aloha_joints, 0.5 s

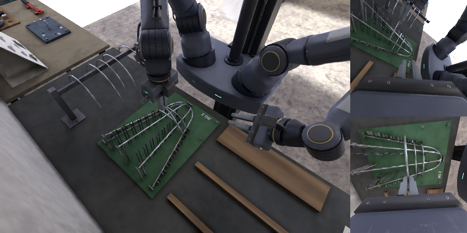R joints -25 38 9 90 -25 66 135, 450 -7 196, 0 -1 -100, -100 -1 0, 4. L joints 72 29 57 110 12 69 -84, 358 210 211, -7 -86 -51, -87 -20 45, 13. Torso joints 575. Base. Camera 720 299 684, -43 -40 -81, -66 75 -1
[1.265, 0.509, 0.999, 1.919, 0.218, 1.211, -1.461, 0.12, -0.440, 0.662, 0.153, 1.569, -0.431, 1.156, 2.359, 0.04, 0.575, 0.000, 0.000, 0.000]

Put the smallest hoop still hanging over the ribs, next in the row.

[1.266, 0.508, 1.000, 1.920, 0.218, 1.211, -1.462, 0.12, -0.431, 0.755, 0.110, 1.645, -0.466, 0.979, 2.391, 0.00, 0.575, 0.000, 0.000, 0.000]
